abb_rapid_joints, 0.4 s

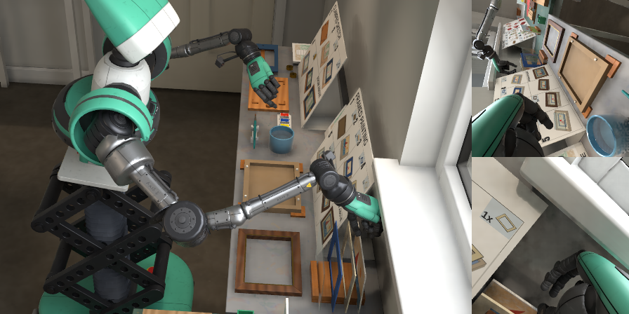R joints 66 43 -37 80 46 -71 18, 683 -311 184, 10 -1 -100, 100 2 10, 15, tips 15 31 125, 24 62 125, 6 61 126, -9 40 66, -21 39 60. L joints 2 52 18 127 85 -70 -80, 463 267 177, 65 0 -76, 0 100 -1, 26, tips 15 -18 124, 15 -75 125, 6 -43 74, -10 -40 66, -22 -39 60. Torso joints 213. Base. Camera 372 -1507 1316, -1 79 -61, 100 4 4
T_ROB_R: MoveAbsJ [66.1,42.9,-37.3,79.5,46.0,-70.6,17.8], vmax, fine, tool0;
T_ROB_R: g_MoveTo 15.3;
T_ROB_R: Set_thumb [15.1,31.5,124.6];
T_ROB_R: Set_index [23.8,62.1,125.3];
T_ROB_R: Set_middle [5.8,61.4,125.6];
T_ROB_R: Set_ring [-9.4,39.8,66.0];
T_ROB_R: Set_little [-21.2,39.4,59.8];
T_ROB_L: MoveAbsJ [1.9,52.0,18.1,127.4,85.4,-70.0,-80.3], vmax, fine, tool0;
T_ROB_L: g_MoveTo 25.8;
T_ROB_L: Set_thumb [15.2,-18.3,124.1];
T_ROB_L: Set_index [15.1,-75.1,125.5];
T_ROB_L: Set_middle [5.9,-43.2,73.9];
T_ROB_L: Set_ring [-10.3,-40.2,65.9];
T_ROB_L: Set_little [-21.8,-39.5,59.8];
Set_torso [213.2];
Set_base [0.0,0.0,0.0];

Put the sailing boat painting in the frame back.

T_ROB_R: MoveAbsJ [65.6,42.6,-37.3,76.9,46.7,-70.8,17.2], vmax, fine, tool0;
T_ROB_R: g_MoveTo 15.1;
T_ROB_R: Set_thumb [15.2,31.5,124.6];
T_ROB_R: Set_index [24.0,62.2,124.8];
T_ROB_R: Set_ring [-9.5,39.9,66.0];
T_ROB_R: Set_little [-21.1,39.5,59.8];
T_ROB_L: MoveAbsJ [2.0,52.1,18.0,127.3,85.4,-70.0,-80.3], vmax, fine, tool0;
T_ROB_L: g_MoveTo 26.2;
T_ROB_L: Set_thumb [15.2,-17.8,124.4];
T_ROB_L: Set_index [15.1,-75.7,125.3];
T_ROB_L: Set_middle [5.8,-43.2,74.0];
T_ROB_L: Set_ring [-10.3,-40.3,66.1];
T_ROB_L: Set_little [-21.3,-39.7,59.9];
Set_base [0.2,0.0,0.0];
